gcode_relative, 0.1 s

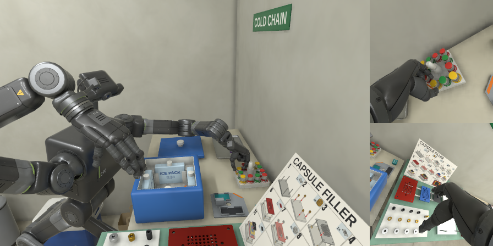R 378 -302 359, 0 0 -100, 100 0 0, 96, tips 15 -12 123, 21 106 124, 4 106 125, -13 107 122, -28 104 102. L 629 217 53, -3 0 -100, -89 -46 3, 17, tips 15 -24 124, 15 -68 125, 7 -45 65, -10 -42 58, -22 -41 53. Base. Camera 661 -688 628, -27 89 -36, 96 27 -6

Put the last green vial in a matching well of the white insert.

T2 G91 G1 X0.0 Y0.0 Z0.0 A0.0 B0.0 C0.0 S17.6
T2 M100 (thumb) -1.1 0.7 -0.1
T2 M100 (index) 0.0 -2.1 0.0
T2 M100 (middle) 0.8 0.1 1.2
T2 M100 (ring) 0.0 1.6 3.7
T2 M100 (little) 0.0 -1.0 2.5
